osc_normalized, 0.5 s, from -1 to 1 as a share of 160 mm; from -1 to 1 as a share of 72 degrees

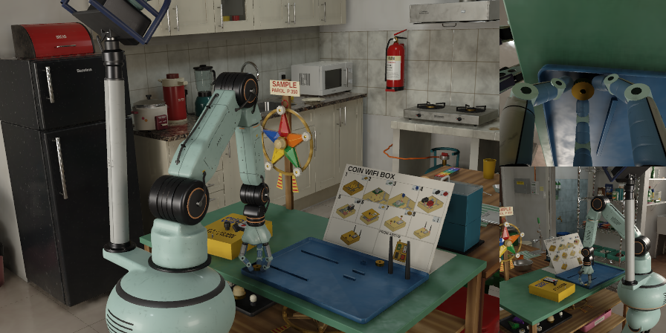R 344 80 19, 0 1 -100, 89 -45 -1, 27, tips 0 -22 146, 19 11 147, -19 11 146. Base. Camera -834 -1096 804, 68 69 -26, 70 -71 -5

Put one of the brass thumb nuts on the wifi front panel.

[0.000, 0.000, 0.000, 0.000, 0.000, 0.000, 0.89, 0.000, 0.051, -0.023, -0.070, -0.043, -0.035, 0.068, -0.038, -0.035, 0.000, 0.000, 0.000]
